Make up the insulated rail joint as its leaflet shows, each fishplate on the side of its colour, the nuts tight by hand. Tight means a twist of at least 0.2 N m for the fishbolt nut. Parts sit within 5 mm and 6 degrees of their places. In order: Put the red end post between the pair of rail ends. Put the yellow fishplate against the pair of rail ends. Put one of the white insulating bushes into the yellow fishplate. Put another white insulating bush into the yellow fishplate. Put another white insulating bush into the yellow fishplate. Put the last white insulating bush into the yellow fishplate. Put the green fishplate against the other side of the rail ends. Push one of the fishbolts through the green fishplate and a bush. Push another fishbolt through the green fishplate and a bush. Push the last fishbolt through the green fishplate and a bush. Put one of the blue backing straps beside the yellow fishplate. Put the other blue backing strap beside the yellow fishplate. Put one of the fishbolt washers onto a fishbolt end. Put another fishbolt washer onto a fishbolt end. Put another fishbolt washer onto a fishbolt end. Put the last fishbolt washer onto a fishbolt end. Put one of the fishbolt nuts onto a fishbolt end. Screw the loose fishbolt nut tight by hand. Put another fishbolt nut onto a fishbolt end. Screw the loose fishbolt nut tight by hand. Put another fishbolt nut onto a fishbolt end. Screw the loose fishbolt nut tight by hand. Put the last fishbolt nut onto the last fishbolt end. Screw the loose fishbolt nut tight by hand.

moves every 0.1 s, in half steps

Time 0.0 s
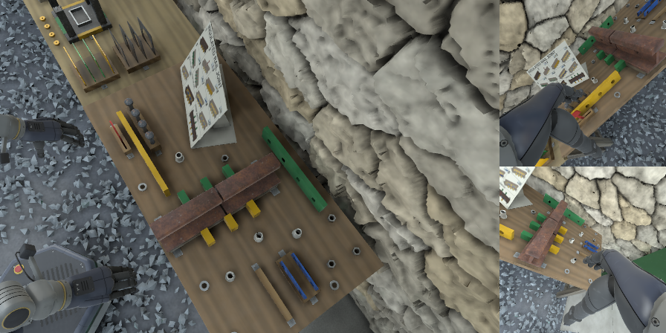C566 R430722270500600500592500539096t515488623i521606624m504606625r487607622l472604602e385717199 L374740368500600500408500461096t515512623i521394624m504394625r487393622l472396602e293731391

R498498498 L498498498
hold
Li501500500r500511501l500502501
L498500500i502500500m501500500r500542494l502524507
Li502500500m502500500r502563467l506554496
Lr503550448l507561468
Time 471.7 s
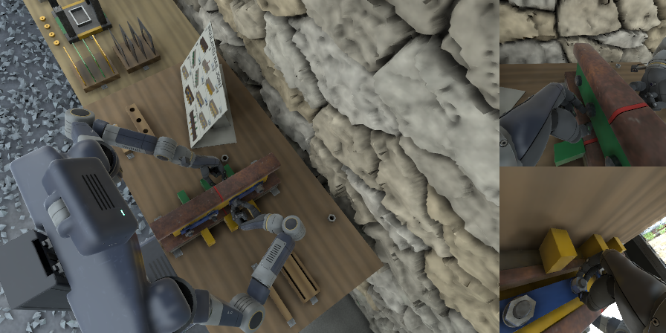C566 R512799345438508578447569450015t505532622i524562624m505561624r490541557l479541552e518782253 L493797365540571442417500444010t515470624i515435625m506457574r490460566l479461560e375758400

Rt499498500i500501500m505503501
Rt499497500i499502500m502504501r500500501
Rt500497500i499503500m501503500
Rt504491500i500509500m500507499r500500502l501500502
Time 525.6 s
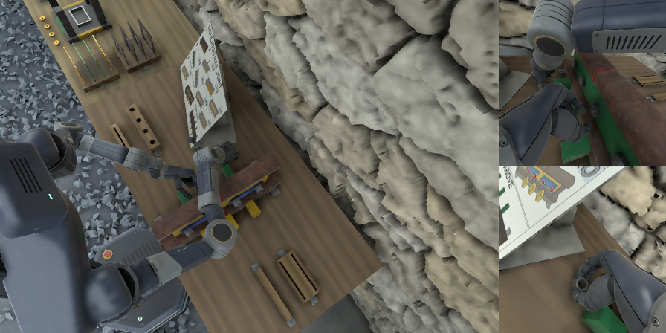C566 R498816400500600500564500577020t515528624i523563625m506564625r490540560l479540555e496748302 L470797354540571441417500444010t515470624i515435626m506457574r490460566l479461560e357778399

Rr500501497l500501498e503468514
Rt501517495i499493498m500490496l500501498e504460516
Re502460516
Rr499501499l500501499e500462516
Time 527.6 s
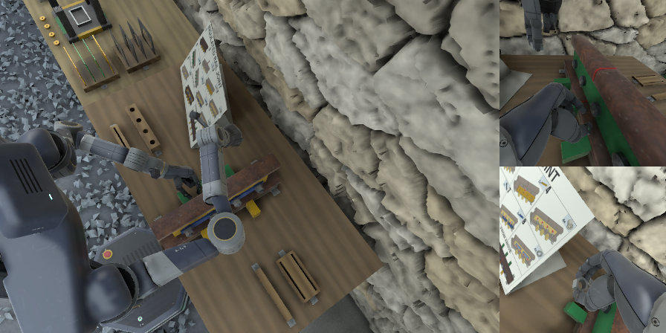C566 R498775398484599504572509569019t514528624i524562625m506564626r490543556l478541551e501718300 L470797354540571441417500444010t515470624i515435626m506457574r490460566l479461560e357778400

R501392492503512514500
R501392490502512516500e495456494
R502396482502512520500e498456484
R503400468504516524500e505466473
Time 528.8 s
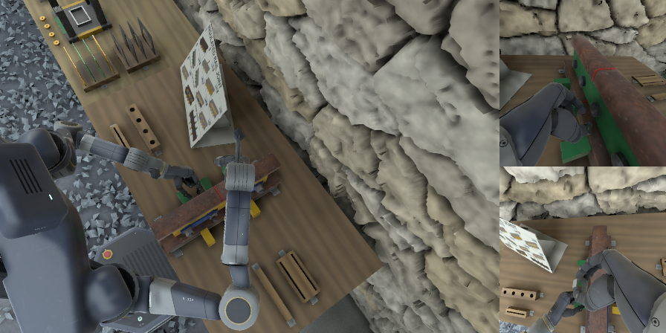C566 R497738361435566538576556534019t514529624i524562625m506564626r490543556l478541551e510717254 L470797354540571441417500444010t515470624i515435626m506457574r490460566l479461560e357778400

R497510394508530543500e476558380 Le502500500
R496514394509530545500e463564387
R496532402507530546500
R495552412506530544500
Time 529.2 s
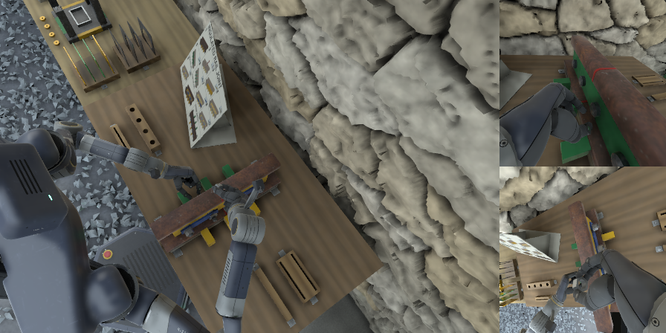C566 R496741336429536560558579521019t514529624i524562625m506564626r490543556l478541551e502732228 L470797354540571441417500444010t515470624i515435626m506457574r490460566l479461560e357778399

R493578434506526538500
R494596458505520530500e435588448
R496604478504516522500e441578468
R495606490504514518500e444574483
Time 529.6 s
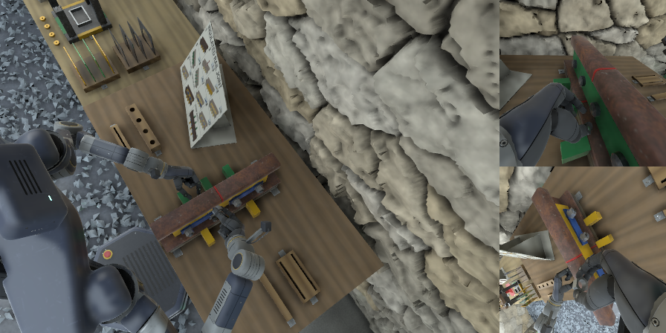C566 R496760326434516573540590517019t514529624i524562625m506564626r490543556l478541551e487752216 L470797354540571442417500444010t515470624i515435626m506457574r490460566l479461560e357778400

R495608494502512516500e447568491
R495608492502512516500e447562497
R495606492502512516500e446558499
R497604492502512516500e448554505
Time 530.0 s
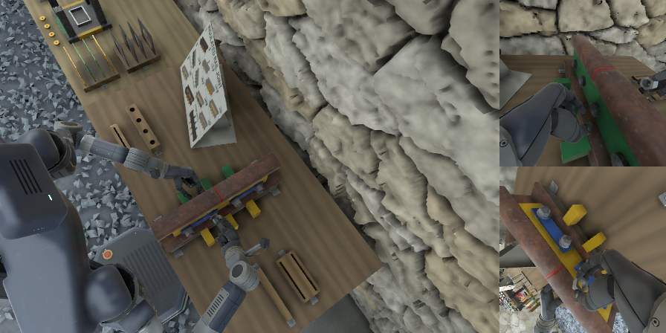C566 R495784325440506580530594516019t514529624i524562625m506564626r490543556l478541551e474767215 L470797354540571441417500444010t515470624i515435626m506457574r490460566l479461560e357778399

R497588494501510514500e458542506
R496566496501508510500e471528507
R498536498
Rt502519494i498492497
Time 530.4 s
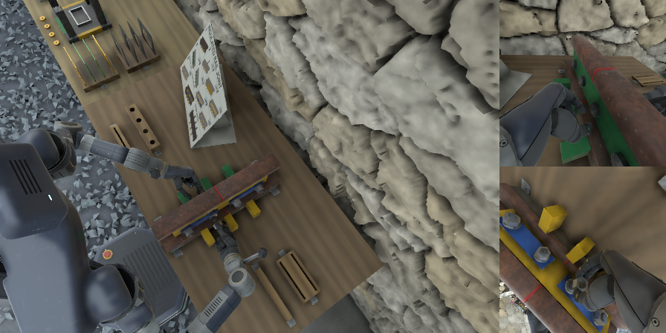C566 R495798324444500583523596516019t514529624i524562625m506564626r490543556l478541551e467774216 L470797354540571441417500444010t515470624i515435626m506457574r490460566l479461560e357778400

R498500498
hold
hold
hold
hold
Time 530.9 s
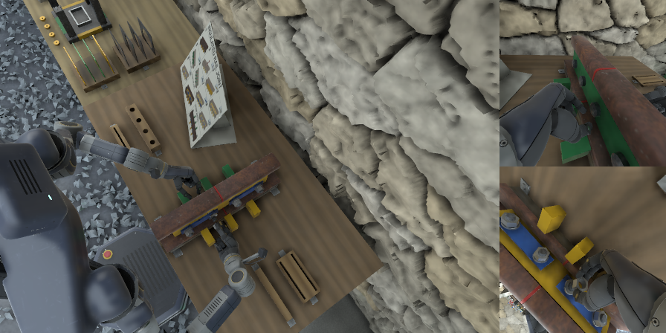C566 R495799324444500583523596515019t515529624i523562625m506564625r490543556l478541551e467774216 L470797354540571441417500444010t515470624i515435626m506457574r490460566l479461560e357778399

R498496500
hold
hold
hold
R499500506498500500500 L503500494
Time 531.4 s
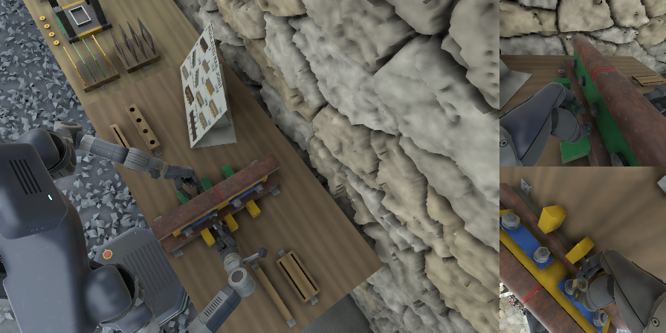C566 R495798324444500583523596515019t515529624i523562625m506564625r490543556l478541551e467774216 L470797354540571441417500444010t515470624i515435626m506457574r490460566l479461560e357778399

R497500510496498498500 L507502487
R493500513 L509502485
R491498513 L507502487
R489498513 L503500492
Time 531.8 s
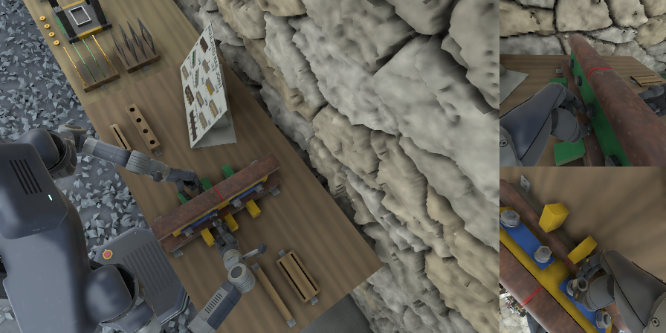C566 R494799327443502582524596514019t515529624i523562625m506564625r490543556l478541551e470773217 L472797352540571442417500444009t515470624i515436626m506457574r490460566l479461560e359780398

R489498511
R493500509495500507500
R495500507489498513500
R496500502486498521500
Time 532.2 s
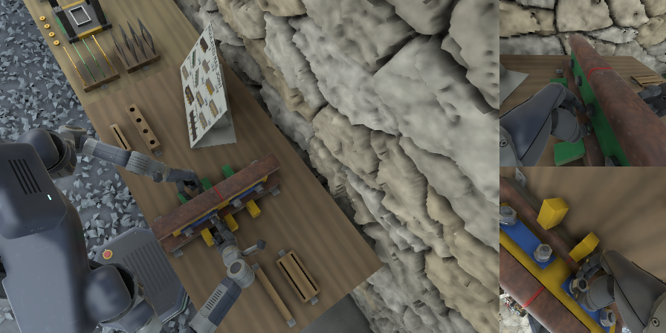C566 R493799329443503582519598510019t514528624i523562625m506564625r490543556l478541551e473773219 L472797352540571442417500444009t515470624i515436626m506457574r490460566l479461560e360781397

R496500502483500528500
R496500502479500530500 Li500500499
R496500502479500530500e542478518
R496500502481500530500
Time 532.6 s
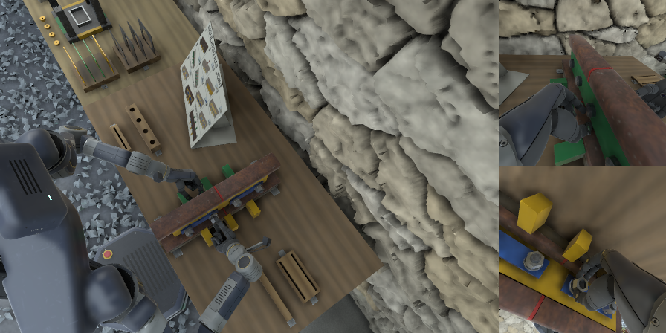C566 R493799329443502582497600496019t514528624i523562625m506564625r490543556l478541551e480769222 L473797352540571442417500444009t515470624i515436625m506457574r490460566l479461560e360781397

R496500502481500528500
R496500502484500524500 Li500499501
R496498502488500517500
R496498502493500511500
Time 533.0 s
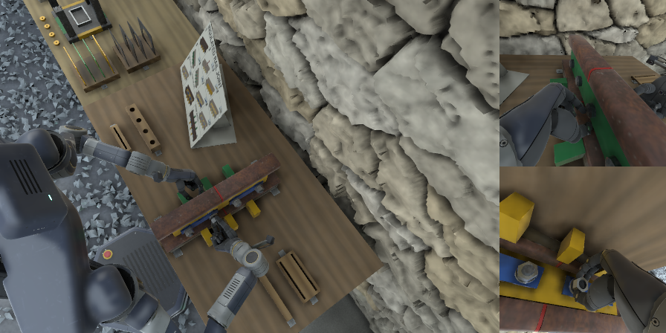C566 R493799329442501582480597484019t514528624i523562625m506564625r490543556l478541551e486766225 L472797352540571442417500444009t515470624i515436625m506457574r490460566l479461560e360781397

hold
hold
Rt502515496i499495499m500491497
Rt500505499i500498500m500497499
Rt500499500i500501500m500501500
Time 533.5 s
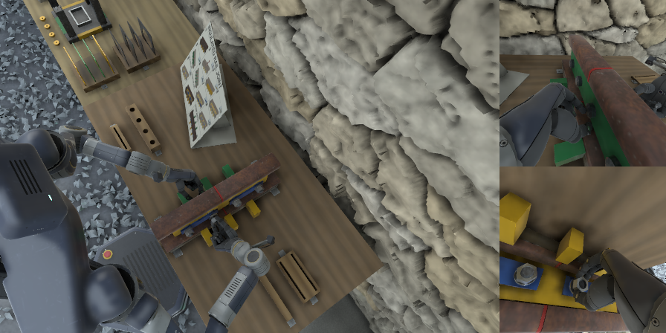C566 R493799329442501582478596483020t514528624i524563625m506565626r490543556l478541551e486766226 L472797352540571442417500444009t515470624i515436625m506457574r490460566l479461560e360781397

Rt500498500i500502500m500502500
Rt500497500i500503500m500503500
Rt500496500i500504500m500504500
Rt501495500i500507500m500506499r500498504l500499501
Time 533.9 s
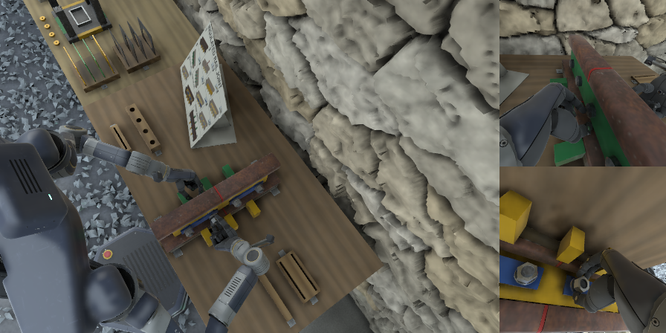C566 R492799330442501582478596483028t514524624i524567625m506569626r490543556l478541551e486766226 L472797352540571442417500444009t515470624i515436625m506457574r490460566l479461560e360781397

Rr500499504l501498505
Rr500498507l500499504
Ri500502500r500500504l500499503
R500500498500500498500r500500503l500500502
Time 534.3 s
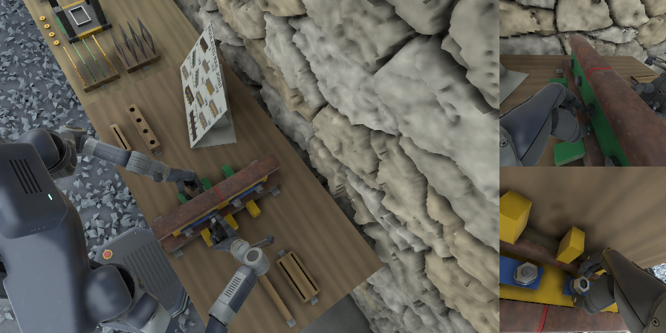C566 R493799330442501582478596483036t515521624i524572625m506573625r490541563l478540556e486766226 L472797352540571442417500444009t515470624i515436625m506457574r490460566l479461560e360781397

R498496498501500486500r500500502
R496494498500500476500r500500502l501500502
R496492498499500472500r500500502
R496492498501500470500l500500502e500480484
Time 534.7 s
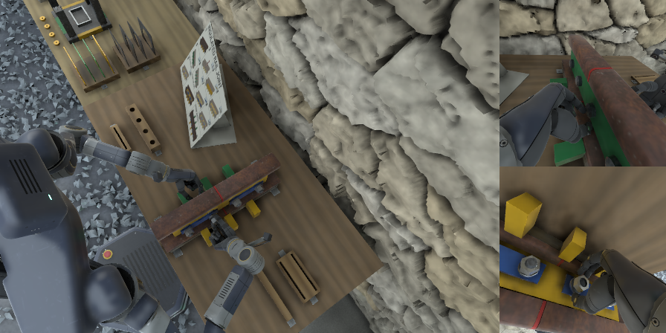C566 R492798330443512582495598483036t515521624i524572625m506573625r490541565l479539558e486765223 L472797352540571442417500444009t515470624i515435625m506457574r490460566l479461560e360781397

R496492500501500470500r500499501
R492490499499500472500r500499501l500500501
R481486490498500484500
R472480481
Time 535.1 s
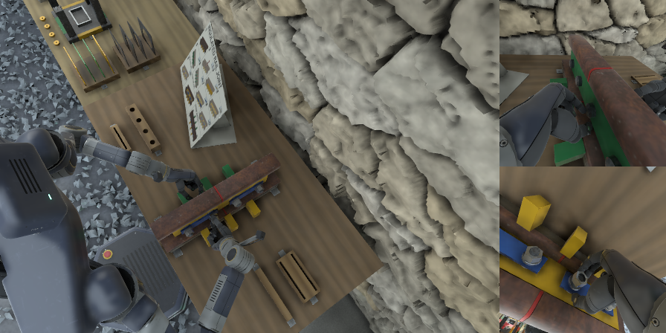C566 R490797329446521582511598482037t515521624i524574625m506573625r490540566l478539559e485761219 L472797352540571442417500444009t515470624i515436625m506457574r490460566l479461560e360781397

R472472481
R481466488i499495500
R496464498502500500500i499492500
R511466507i499491499
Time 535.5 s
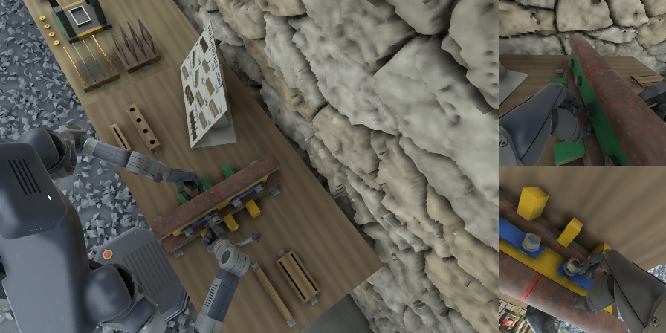C566 R486789327446521581511598482037t515521624i523574626m506573625r490540566l478539559e483759217 L472797351540571442417500444010t515470624i515435625m506457574r490460566l479461560e360781397

R526474516i500492499 Li500501500
R534486523
R537500526i501500500e529492527
R532510523i501503501m501500501
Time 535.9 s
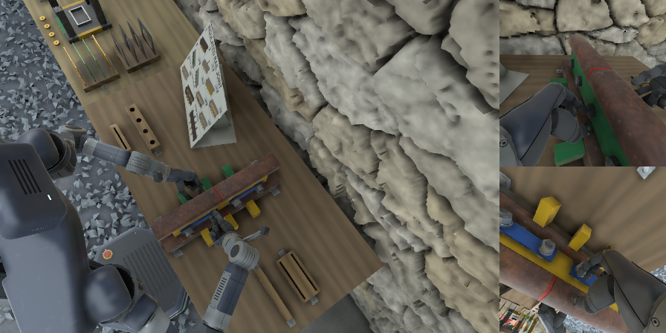C566 R494787331446521581511598482031t515521624i523568625m505567623r490540566l478539559e489757221 L472797352540571442417500444009t515470624i515436625m506457574r490460566l479461560e360781397

R526522522i501504500m501504502
R514532517m502507503
R497536506i500502500m502509503
R481534496m501510503
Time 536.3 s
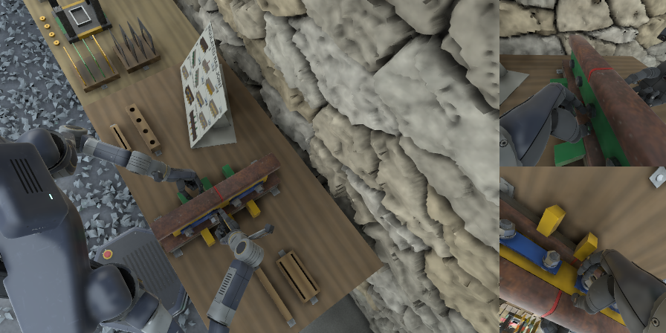C566 R497792333446521581511598482034t515521624i524572625m507569625r490540566l478539559e490759224 L473797352540571442417500444009t515470624i515437625m506457574r490460566l479461560e360781397

R470526485m500508502
R461516476 Li500499500
R459502474e477500474
R463490475m499497499 Li500499500
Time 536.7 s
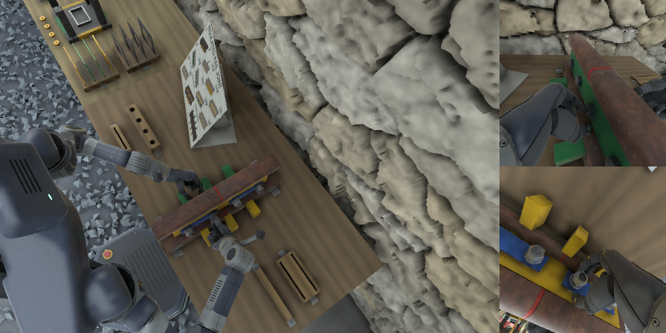C566 R489796329446520582511598483040t515521624i525577626m507577627r490540566l478539559e485761220 L472797352540571442417500444010t515470624i515435625m506457574r490460566l479461560e360781397

R470478481m499496499
R481468488i499493499m499496499
R496466498i499491499
R511468507i499490499
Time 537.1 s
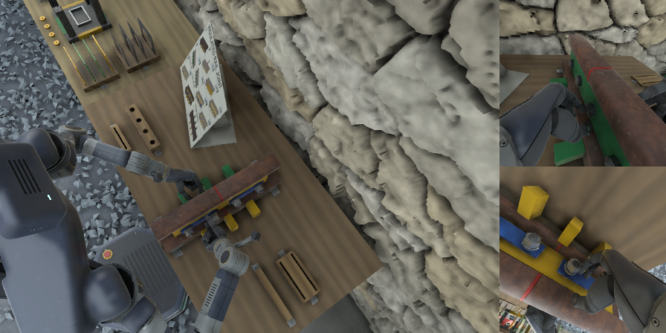C566 R486789327446521581511598482037t515521624i523573625m506573625r490540566l478539559e484759217 L472797351540571442417500444010t515470624i515435625m506457574r490460566l479461560e360781397

R526474516m500499500
R536484523
R537498526
R532510523i501503500 Li500500501
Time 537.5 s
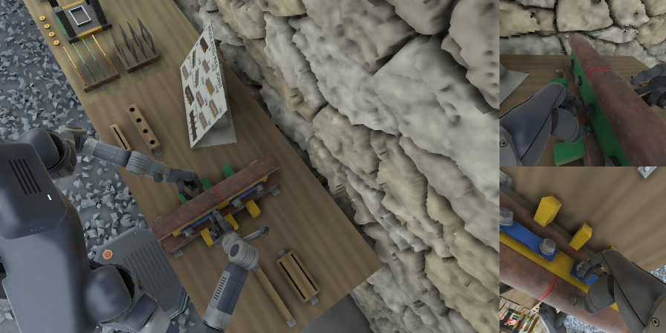C566 R493787331446521581511598482031t515521624i523568625m505567624r490540566l478539559e489757221 L472797352540571442417500444009t515470624i515436625m506457574r490460566l479461560e360781397

R526522522i501504500
R514532517m502508502e508508515
R499536506m501510503
R483536494m501511503
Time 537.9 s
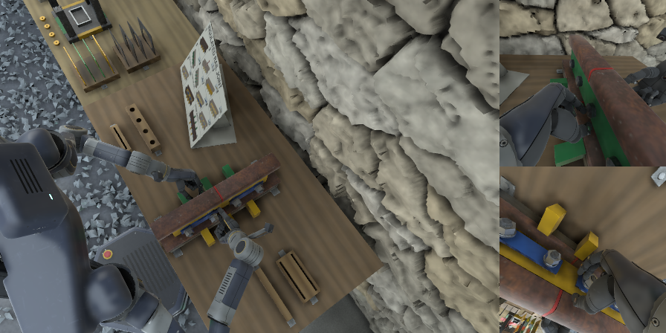C566 R496793334446521582511598483035t515521624i524572625m507572625r490540566l478539559e491758224 L473797352540571442417500444009t515470624i515436626m506457574r490460566l479461560e360781397

R470526483m500508502 Li500499500
R459516476
R459502474m499499500
R465490475m499496499 Li501499499
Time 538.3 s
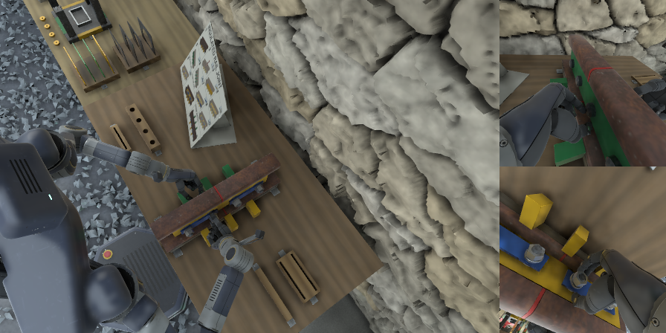C566 R489796329446520582511598483040t515521624i525576625m507577627r490540566l478539559e485761220 L472797352540571442417500444010t515470624i515435626m506457574r490460566l479461560e360781397

R472478481i499497500m499495499
R481468488i498494500 Li501500499
R496464498i498492499
R511468507i499490499e521480508
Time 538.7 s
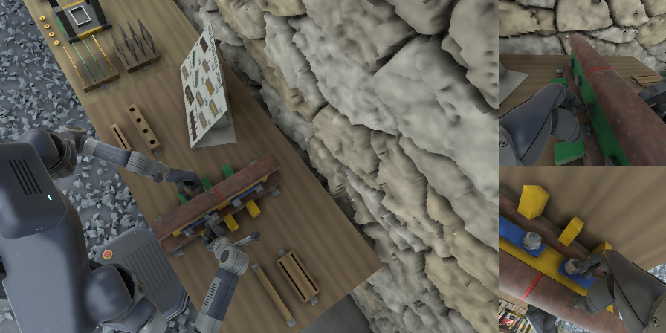C566 R486789328446520582511598483037t515521624i522574625m506573626r490540566l478539559e484760217 L472797351540571442417500444010t515470624i515435625m506457574r490460566l479461560e360781397

R526476516 Li500501500
R534484523i501496500
R537498525
R532510523i501503500 Li500501501
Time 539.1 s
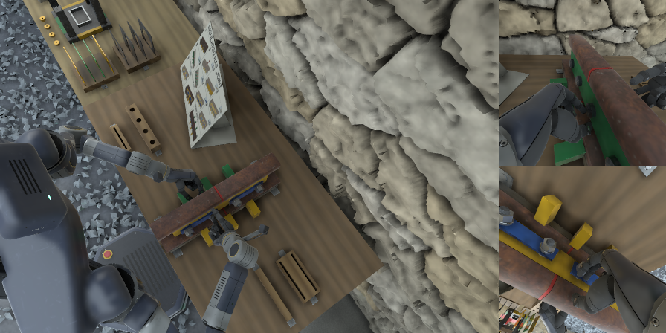C566 R493787332446521581511598482031t515521624i523568625m505568624r490540566l478539559e489757221 L472797352540571442417500444009t515470624i515436625m506457574r490460566l479461560e360781397

R526524522i501504501
R516534517m502507502
R499536506i500502500m501510502
R481534494m501510503
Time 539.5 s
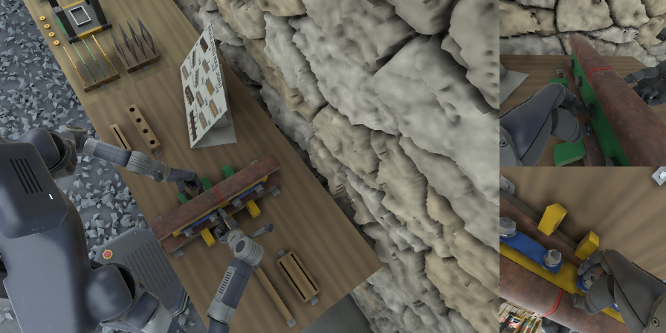C566 R496792334446521581511598483034t515521624i524572626m507569624r490540566l478539559e490759225 L473797352540571442417500444009t515470624i515437626m506457574r490460566l479461560e360781397

R470526483m500508502e480510482
R464518477
R474508484m498499500
Rm499497499
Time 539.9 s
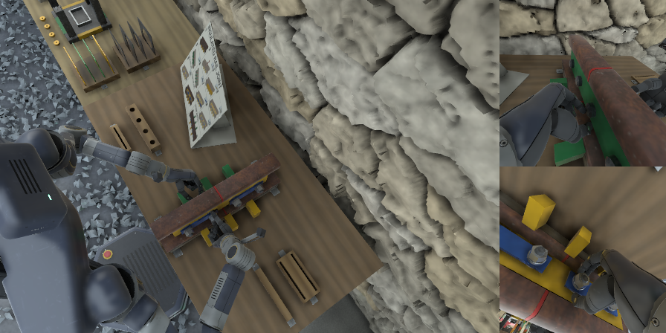C566 R491796331446520582511598483039t515521624i524573625m506577626r490540566l478539559e486761221 L472797352540571442417500444010t515470624i515435626m506457574r490460566l479461560e360781397

Rm499496499
Rm500496499
Ri500499500 Li500500499
hold
R498500496
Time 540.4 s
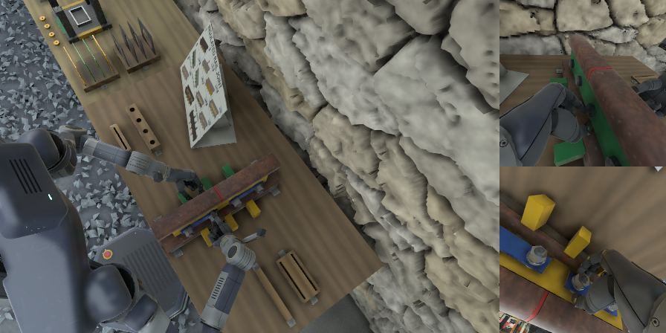C566 R491796331446520582511598483037t515521624i524573625m506574626r490540566l478539559e486761221 L472797352540571442417500444009t515470624i515435625m506457574r490460566l479461560e360781397

Rm500498500
R498500496
Rm500499500
Ri499499500
hold
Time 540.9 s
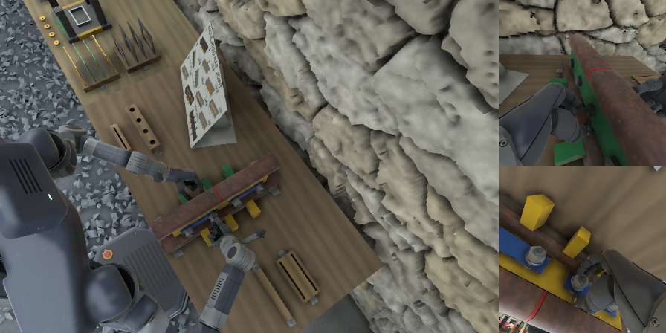C566 R491797331446520582511598483036t515521624i524573625m506572626r490540566l478539559e486761221 L472797352540571442417500444010t515470624i515435625m506457574r490460566l479461560e360781397

R491496493
R476490484 Li500501500
R470482481i500498500
R474472484i499495499 Li500501501
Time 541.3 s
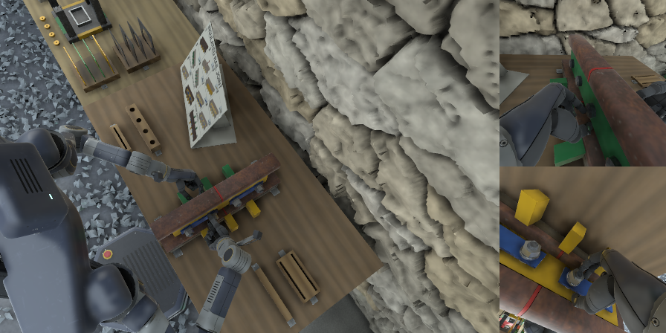C566 R487795329446521582511598483038t515521624i524577626m506572626r490540566l478539559e483761218 L473797352540571442417500444009t515470624i515436625m506457574r490460566l479461560e360781397

R487466493i499493499
R504464504i500492499
R519470512i500493499
R530478519i501495499
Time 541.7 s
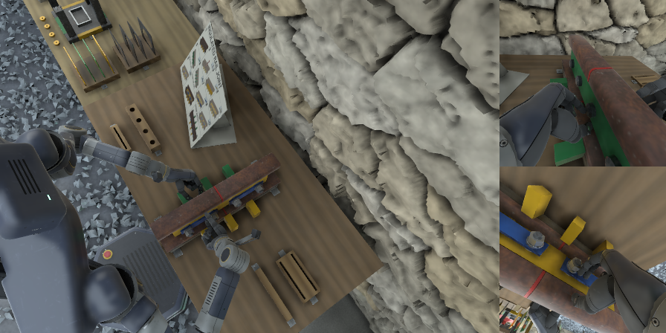C566 R487788329446521581511598482034t515521624i523569625m506572626r490540566l478539559e485758218 L472797352540571442417500444009t515470624i515436626m506457574r490460566l479461560e360781397

R535492525i501499500
R535504525i501502501e527492527 Li501501499
R532514521i500504501
R522528518m501506501
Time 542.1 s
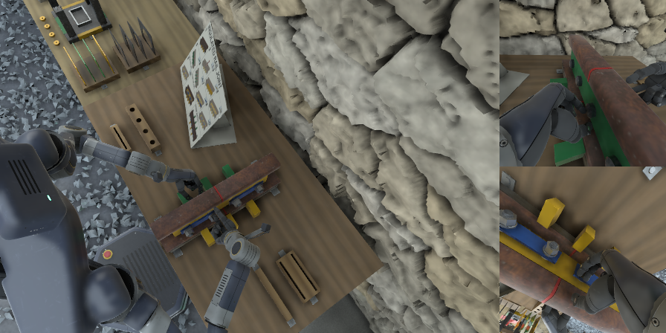C566 R494788333446521581511598482031t515521624i524570625m506566623r490540566l478539559e491757223 L472797352540571442417500444009t515470624i515436625m506457574r490460566l479461560e360781397

R507536511m501509502
R490536501i500501500m501511503 Li500499500
R473530489m500511503
R464522479m500508502
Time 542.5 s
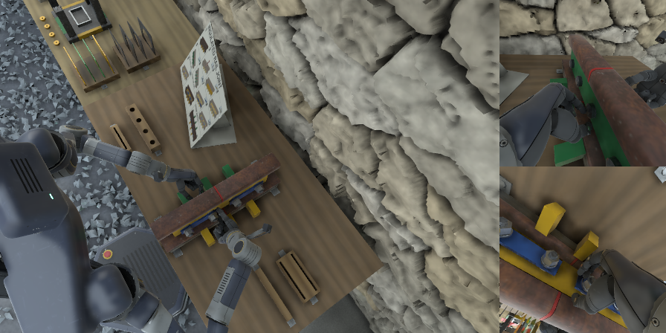C566 R495795334446521582511598483037t515521624i523572626m508575626r490540566l478539559e489760224 L473797352540571442417500444009t515470624i515436625m506457574r490460566l479461560e360781397

R457510474
R461496474m499498500
R466484477m499495499e488490477
R476472484
